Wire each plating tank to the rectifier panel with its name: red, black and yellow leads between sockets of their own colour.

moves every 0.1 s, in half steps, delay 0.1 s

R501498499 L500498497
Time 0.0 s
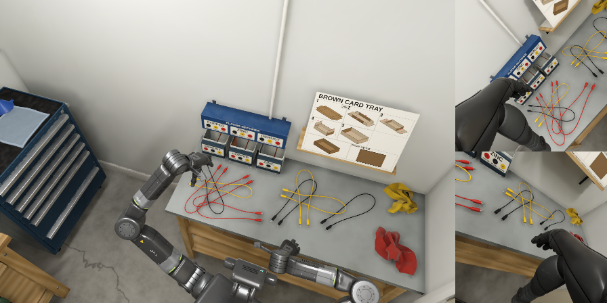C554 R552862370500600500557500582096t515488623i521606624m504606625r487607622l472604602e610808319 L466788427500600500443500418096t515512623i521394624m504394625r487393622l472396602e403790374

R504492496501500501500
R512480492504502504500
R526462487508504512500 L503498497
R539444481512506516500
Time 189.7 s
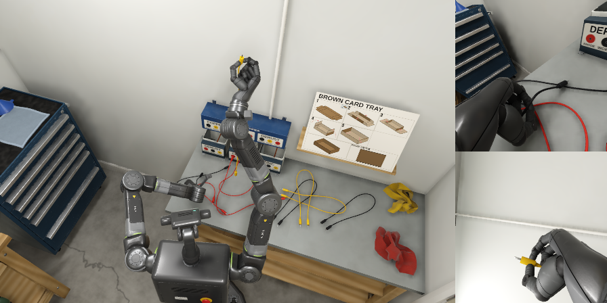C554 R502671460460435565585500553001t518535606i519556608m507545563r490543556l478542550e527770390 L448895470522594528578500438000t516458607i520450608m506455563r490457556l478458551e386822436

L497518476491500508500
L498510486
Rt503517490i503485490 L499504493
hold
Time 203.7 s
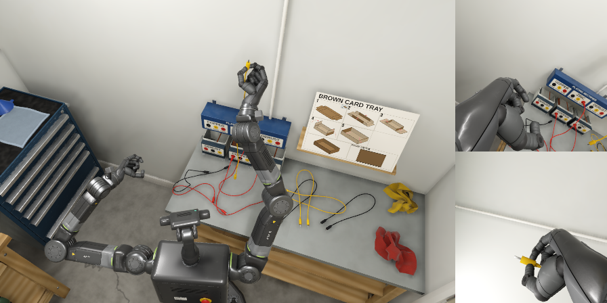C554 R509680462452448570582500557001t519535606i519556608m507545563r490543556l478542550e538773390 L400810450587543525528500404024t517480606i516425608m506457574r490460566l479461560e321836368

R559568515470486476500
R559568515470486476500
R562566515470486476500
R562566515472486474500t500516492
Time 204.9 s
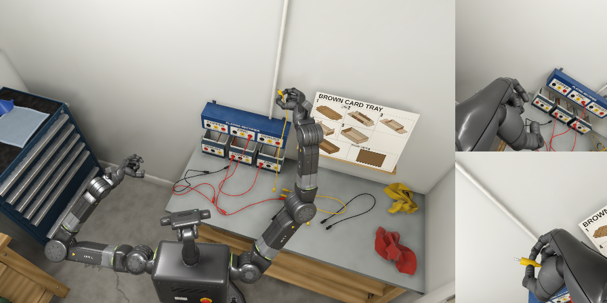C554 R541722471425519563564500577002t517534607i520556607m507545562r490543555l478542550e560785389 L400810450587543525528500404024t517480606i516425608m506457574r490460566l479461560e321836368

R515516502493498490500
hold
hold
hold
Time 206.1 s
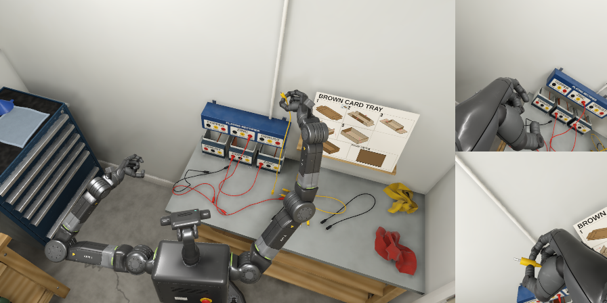C554 R543725472425526561563500578002t517534607i520556607m507545562r490543555l478542550e559785390 L400810450587543525528500404024t517480606i516425608m506457574r490460566l479461560e321836368

Rt502508496m500500501
hold
hold
hold
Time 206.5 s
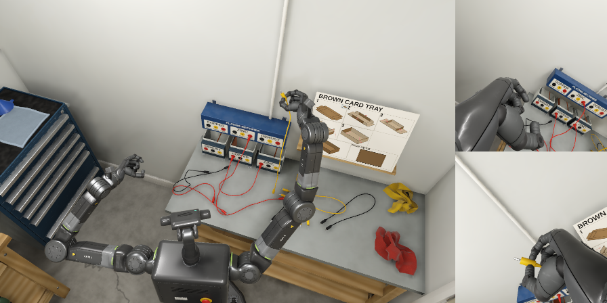C554 R544725472425526561563500578002t518534606i520556607m507545563r490543555l478542550e559785390 L400810450587543525528500404024t517480606i516425608m506457574r490460566l479461560e321836368

hold
hold
hold
hold
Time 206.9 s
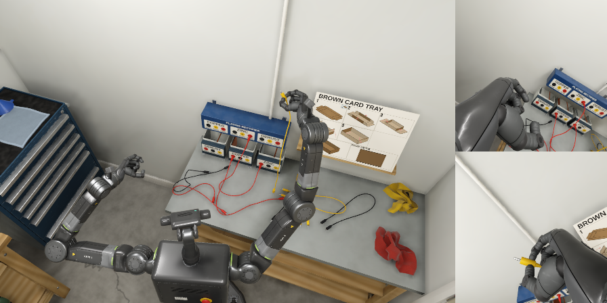C554 R544725472425526561563500578002t518534606i520556607m507545563r490543555l478542550e559785390 L400810450587543525528500404024t517480606i516425608m506457574r490460566l479461560e321836368

hold
hold
hold
hold
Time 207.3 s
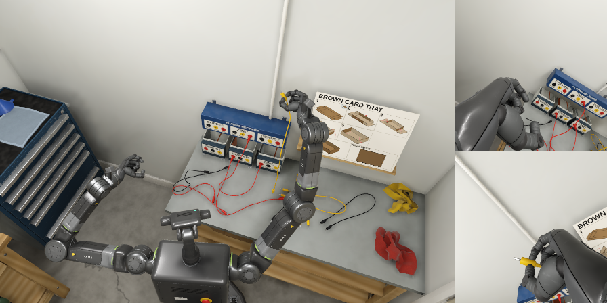C554 R544725472425526561563500578002t518534606i520556607m507545563r490543555l478542550e559785390 L400810450587543525528500404024t517480606i516425608m506457574r490460566l479461560e321836368

R490510495499502499500i501493496
R478524490499504499500
R458546484495510497500
R443562479493514495500
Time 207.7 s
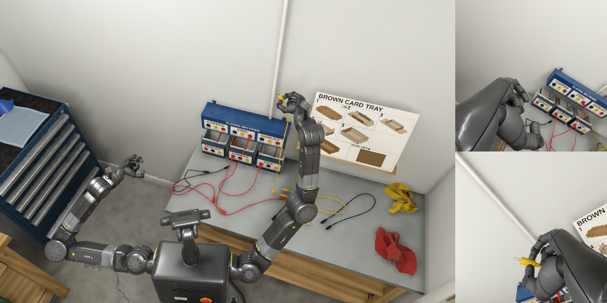C554 R541728471426527562564500576002t518534606i520556607m507545563r490543555l478542550e562787389 L400810450587543525528500404024t517480606i516425608m506457574r490460566l479461560e321836368

R426578475490516492500
R419586473492516491500t502510495i500491495
R415590471490516492500t502512494i500490494
R412592471490518492500t502514493i501489493 L501498499
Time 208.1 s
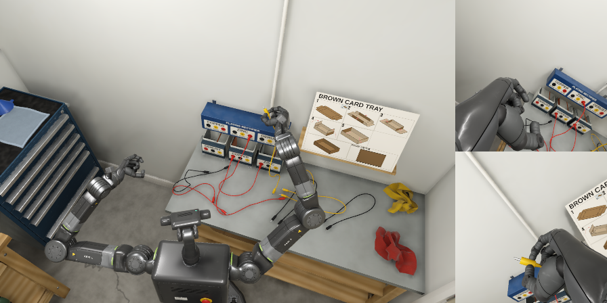C554 R527744467435534568573501569002t518534606i519556607m507545563r490543555l478542550e570794387 L400810450587543525528500404024t517480606i516425608m506457574r490460566l479461560e321836368

R411592470488518492500t503515492i503487492
R412590471488518492500t502516491i503486491
R414592473488518492500t503517490i502485490
R414592473488518492500
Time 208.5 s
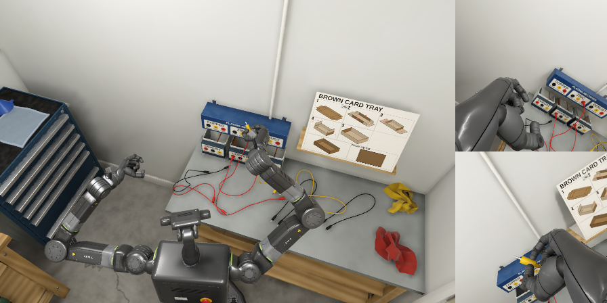C554 R510763462446542573581502559001t519535606i519556607m507545563r490543555l478542550e570795388 L400810450587543525528500404024t517480606i516425608m506457574r490460566l479461560e321836368

R415594474486518494500e458474522
R418594474488518495500e450472526
R419598476488518495500e442468525
R421600477486516494500e435462521
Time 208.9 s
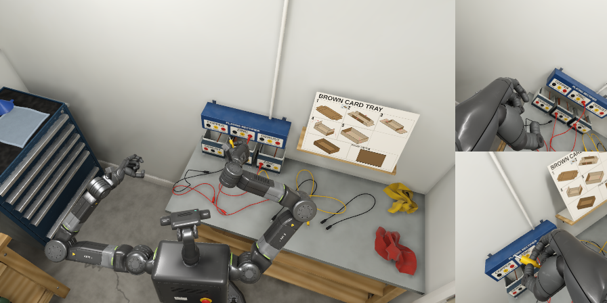C554 R494782457457549576588502548001t520535606i519556607m507545563r490543555l478542550e563791393 L400810450587543525528500404024t517480606i516425608m506457574r490460566l479461560e321836368

R423606480485516495500e428460519
R429610483485514495500e423462518
R436614488483514496500e420470521
R444620494482512495500e421478523
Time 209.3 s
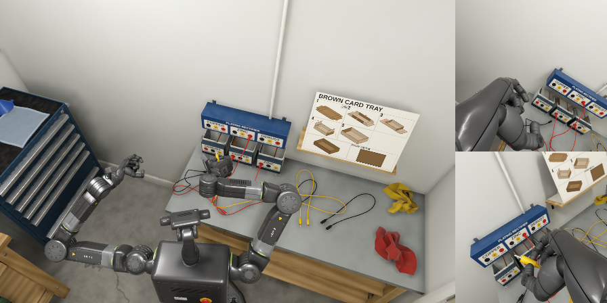C554 R479803454467558575592503538001t520535606i519556607m507545563r490543555l478542550e549783397 L400810450587543525528500404024t517480606i516425608m506457574r490460566l479461560e321836368

R456626505480510496500e430498536
R472628514480506496500e449522548
R496632528478500496500t501514493i503486492e477544555
R515628540478496496500t500512494i502488493m500500499
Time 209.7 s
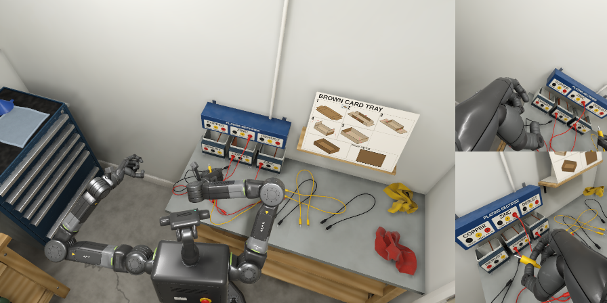C554 R471829455474568569595504532001t520535606i519556607m507545563r490543555l478542550e536782403 L400810450587543525528500404024t517480606i516425608m506457574r490460566l479461560e321836368

R528622555479498497500t500510495i502490494
R533616567480504496500t501512494i502488493
R535606584480514496500t502514492i500486491
R534594595483522496500t502516491
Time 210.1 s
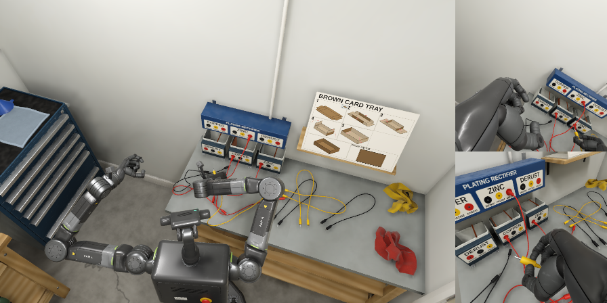C554 R476853467476578558595507530001t519535606i518556607m507545562r490543555l478542550e536794414 L400810450587543525528500404024t517480606i516425608m506457574r490460566l479461560e321836369

R534580609485532498500i504485490
R533566615487538498500i503485490
R538556614489542499500
R544552606490544501500
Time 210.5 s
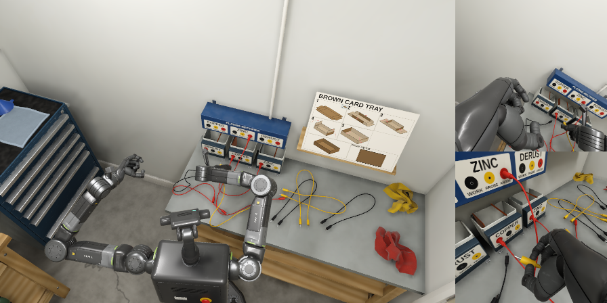C554 R483869488490584553599507508001t519535606i519556607m507545562r490543555l478542550e530807423 L400810451587543525528500404024t517480606i516425608m506457574r490460566l479461560e321836368

R552548588490542501500
R557546567493538501500
R563544540496532501500
R563540519496526501500
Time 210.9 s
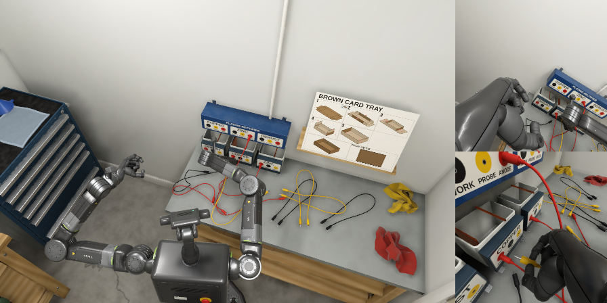C554 R494880504503588548598507481001t519535606i519556607m507545562r490543555l478542550e520820429 L400810451587543525528500404024t517480606i516425608m506457574r490460566l479461560e321836368

R562536503496520501500t501515492i503486492
R560534495497516500500t500511495i502490495
R560534489499514501500t500508496i502492496
R556530487499514501500
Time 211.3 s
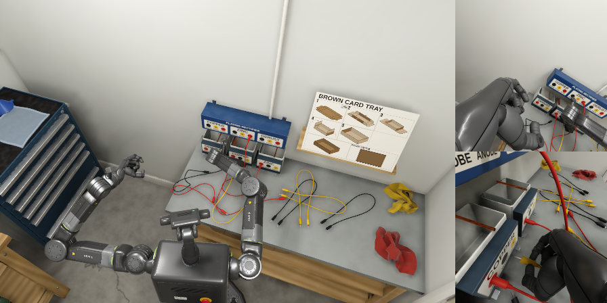C554 R506888505509589545594507468001t518535606i520556608m507545562r490543555l478542550e521826431 L400810450587543525528500404024t517480606i516425608m506457574r490460566l479461560e321836368

R547524490499512501500
R536518492499508501500
R520510495499504501500
hold
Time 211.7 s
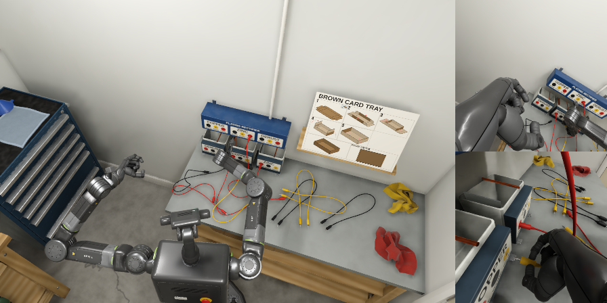C554 R514892503511589543592507461001t518535606i520556608m507545562r490543555l478542550e527828430 L400810451587543525528500404024t517480606i516425608m506457574r490460566l479461560e321836368

hold
hold
R504498502500498500500
R507500507497496500500
R509500510
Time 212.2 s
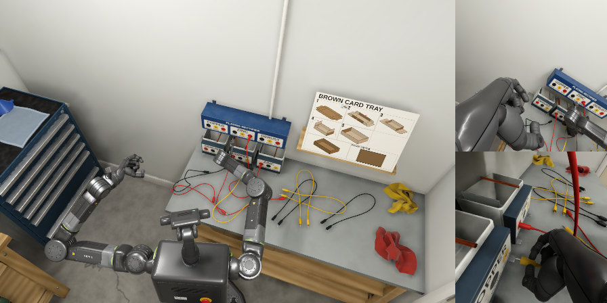C554 R514893503511590543592507461001t518535606i520556608m507545562r490543555l478542550e527829430 L400810451587543525528500404024t517480606i516425608m506457574r490460566l479461560e321836368

R508500512497498500500
R508498512499498501500
R505498512
R504496510
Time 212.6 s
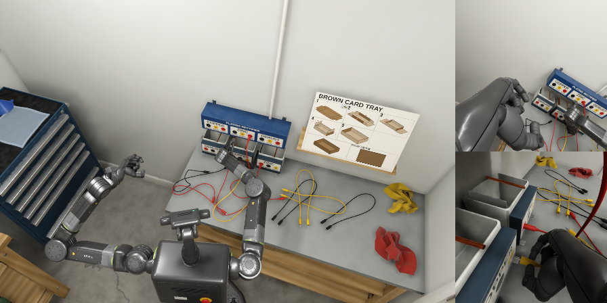C554 R516893506510590541593506463001t518535606i520556608m507545562r490543555l478542550e526830431 L400810451587543525528500404024t517480606i516425608m506457574r490460566l479461560e321836368

R502494509
hold
Rt501509495i500491495m500500501
Rt501511494i501489494
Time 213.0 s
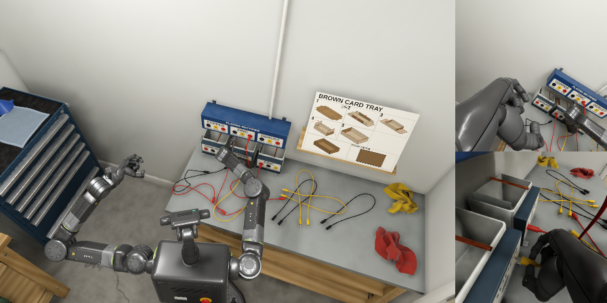C554 R516893508510591541593507463001t518535606i520556608m507545562r490543555l478542550e525831431 L400810450587543525528500404024t517480606i516425608m506457574r490460566l479461560e321836368

Rt502513493i502488493
R503498500t502511495i502490495
Rt502513493i501488493
Rt501511495i502490495
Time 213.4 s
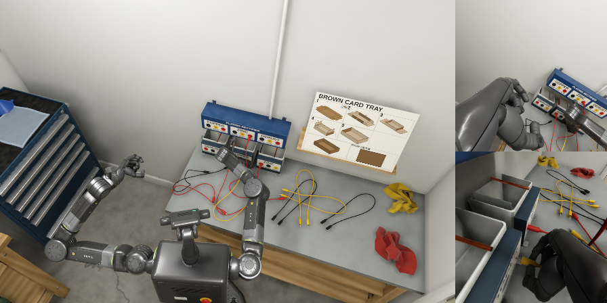C554 R516893508510591541593507463001t517535606i519556608m507545563r490543555l478542550e524831431 L400810450587543525528500404024t517480606i516425608m506457574r490460566l479461560e321836368

R503496500t502516491i502485490r500500501
Rt503521487i502481486
R501494501t504523485i504479485
Rt504524484i505478484
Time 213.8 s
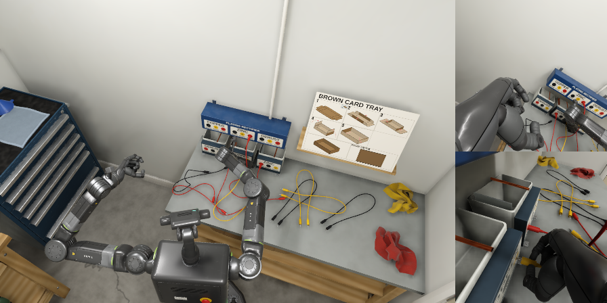C554 R516893508510590541593507463001t517535606i519556608m507545563r490543556l478542550e524831431 L400810451587543525528500404024t517480606i516425608m506457574r490460566l479461560e321836368

R505494506
R507496510
R508496515
R509498516
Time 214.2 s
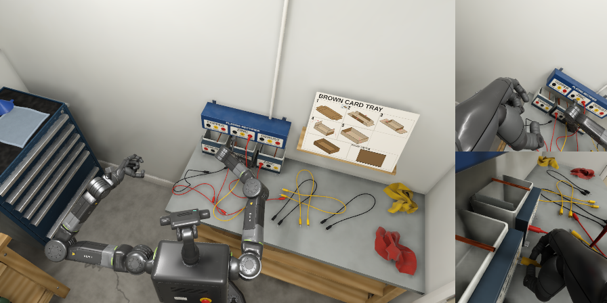C554 R516892509510591541593507463000t516536606i519556608m507545563r490543556l478542550e523831431 L400810450587543525528500404024t517480606i516425608m506457574r490460566l479461560e321836368

R510496518
R510498520
R510498518
R510498518
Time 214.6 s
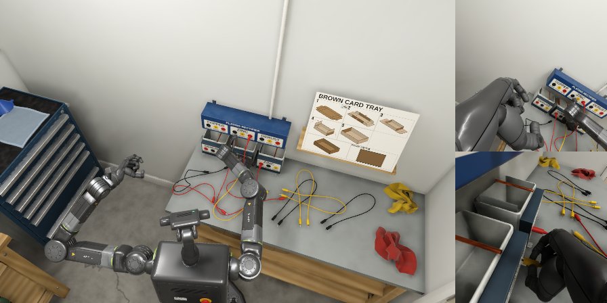C554 R517892511510591541593507463000t514536605i518557608m507545563r490543556l478542550e521833432 L400809450587543525528500404024t517480606i516425608m506457574r490460566l479461560e321836368

R509498513
R509498513
hold
hold
R507500507
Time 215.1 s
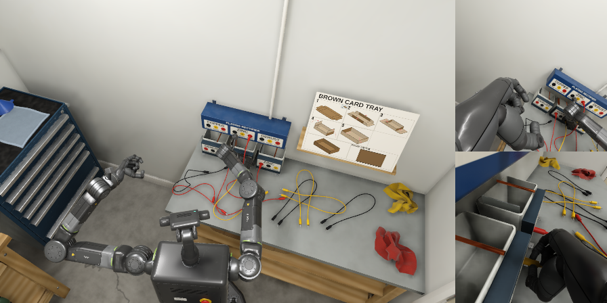C554 R517892512510591541593507463000t513537605i518557608m507545563r490543556l478542550e520833432 L400809450587543525528500404024t517480606i516425608m506457574r490460566l479461560e321836368

R505500503
R504500499
R503498495
hold
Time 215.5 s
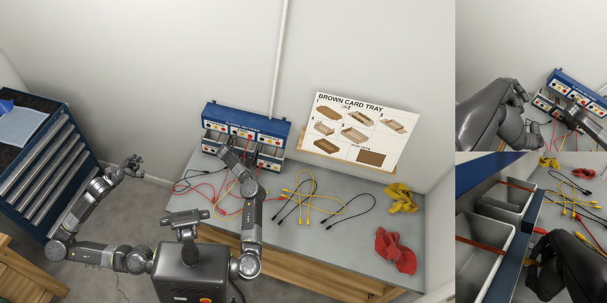C554 R517892511510590542593507463000t514536605i519557608m507545563r490543556l478542550e521833432 L400810450587543525528500404024t517480606i516425608m506457574r490460566l479461560e321836368

R503498497
hold
hold
Rt503513493i502487492
Rt499500500i500499500
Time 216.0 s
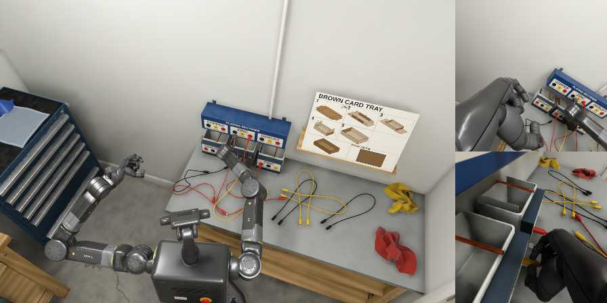C554 R517892511510590541593507463000t515536606i519557608m507545563r490543556l478542550e522832432 L400810451587543525528500404024t517480606i516425608m506457574r490460566l479461560e321836368

Rt500499500i500501500
Rt500498500i498501500
Rt500498499i499502499
Rt500497500i499502499
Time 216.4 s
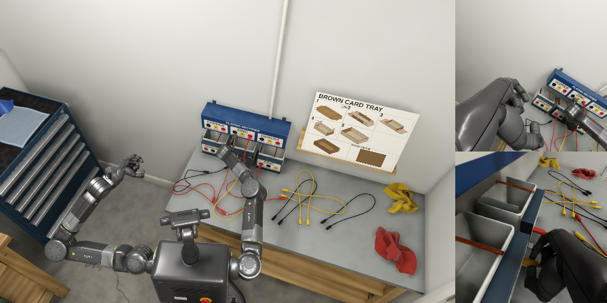C554 R517892511510590541593507463003t514534606i519559609m507545563r490543556l478542550e522832431 L400810450587543525528500404024t517480606i516425608m506457574r490460566l479461560e321836368

Rt501493501i498507499m500499504r500498503l500499503
Rt503493502i499506500m500498507r500499503
Rt503497500i500504500m500498507r500498506l501498506
Rt502501500m500500506l501499503
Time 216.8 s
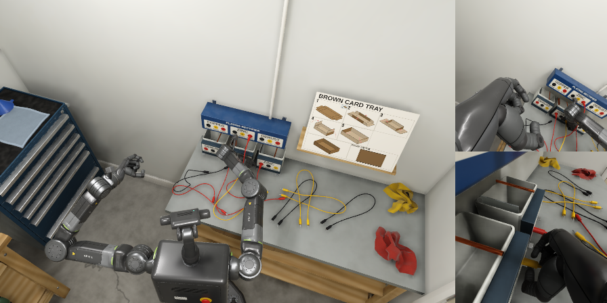C554 R517892511510590541593507463012t516527607i517565608m507544568r490542559l478541553e522832431 L400810451587543525528500404024t517480606i516425608m506457574r490460566l479461560e321836368

R500494494i500499500m500500505l501498504
R500486492t500502500r500500502l501499503
R498476483r500500502
R494466476501496499500r500500502
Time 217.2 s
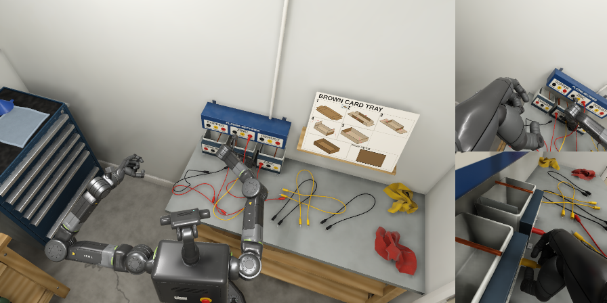C554 R517891510510590541593507463010t517529607i518564608m507543574r490541563l479539558e522831431 L400810451587543525528500404024t517480606i516425608m506457574r490460566l479461560e321836368

R485458462503488500500r500500502l500500501
R473452443504478499500
R462448424507468499500r500499501
R454446413509462498500
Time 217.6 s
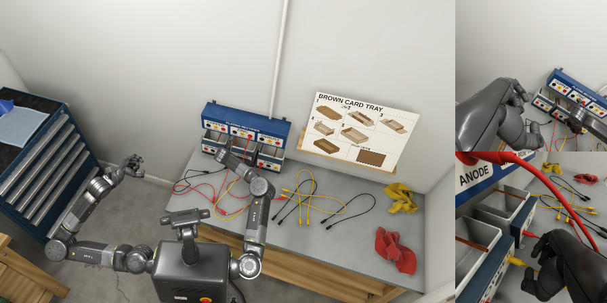C554 R513883502506589544596507473009t517530607i518564608m507543574r490541565l479539559e530823429 L400810451587543525528500404024t517480606i516425608m506457574r490460566l479461560e321836368

R448446409510458499500
R447446408510458499500
R448446409508458500500
R448444409508458500500
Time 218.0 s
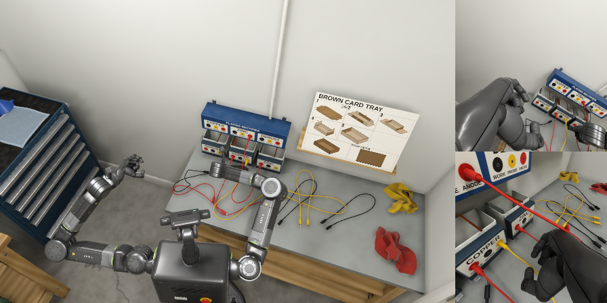C554 R502872485494586551600507500009t517530607i518564608m507543574r490540566l479539559e541811422 L400810450587543525528500404024t517480606i516425608m506457574r490460566l479461560e321836368

R448444409510456502500
R448444409508456503500
R452448414508460503500
R457454423507466505500
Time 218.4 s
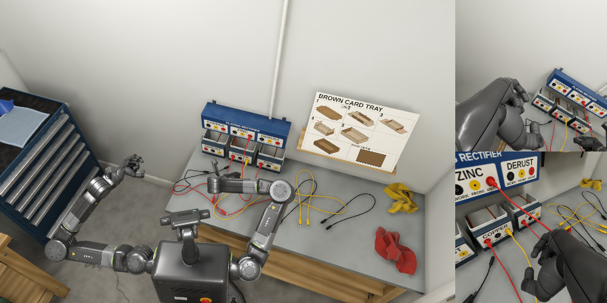C554 R491862468478582553595507529009t517530607i518564608m507543574r490540566l479539559e548803414 L400810450587543525528500404024t517480606i516425608m506457574r490460566l479461560e321836368

R467462439505472503500
R476472455504478502500
R486482472503486500500
hold
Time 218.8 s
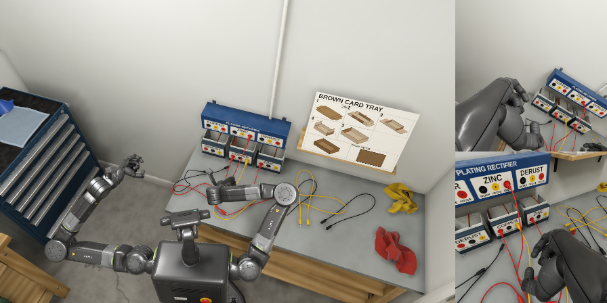C554 R484855457468580551589506546009t517530607i518564608m507543574r490540566l479539559e551799410 L400810450587543525528500404024t517480606i516425608m506457574r490460566l479461560e321836368

hold
hold
hold
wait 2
B500503498
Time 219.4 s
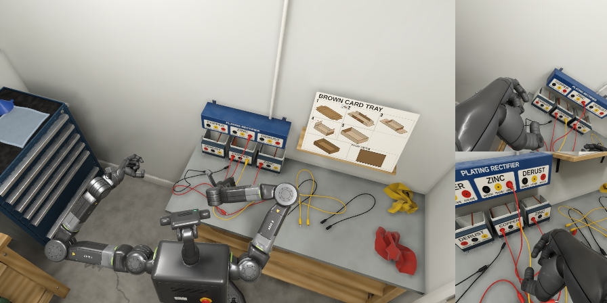C554 R484854456467580551588506547009t517530607i518564608m507543574r490540566l479539559e552798409 L400810450587543525528500404024t517480606i516425608m506457574r490460566l479461560e321836368

B502512490
B505525479
B507538469
B509547462
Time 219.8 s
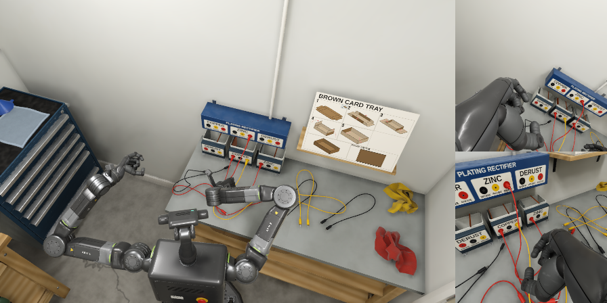C554 R483854456469579552590507544009t517530607i518564608m507543574r490540566l479539559e549798408 L400809454588543522524500403024t517480606i516425608m506457574r490460566l479461560e317836373

B510553458
B511555456
L504498499500500500500 B511553457
B510549459
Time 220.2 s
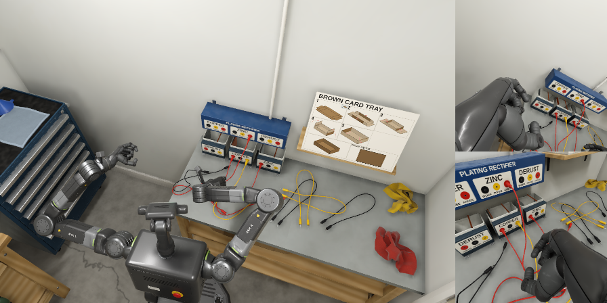C554 R473854459476580555594506532009t517530607i518564608m507543574r490540566l479539559e535798402 L390810467590543511512500401024t517480606i516425608m506457574r490460566l479461560e301836396

B507539467
B505529476
B503515488
hold
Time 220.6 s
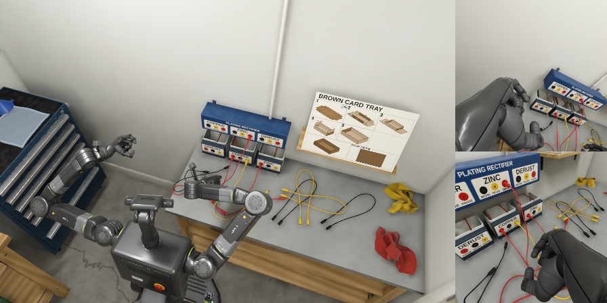C554 R469855462481580557597506524009t517530607i518564608m507543574r490540566l479539559e524798398 L386810477591542503503500400024t517480606i516425608m506457574r490460566l479461560e290836416

hold
R502498496
hold
hold
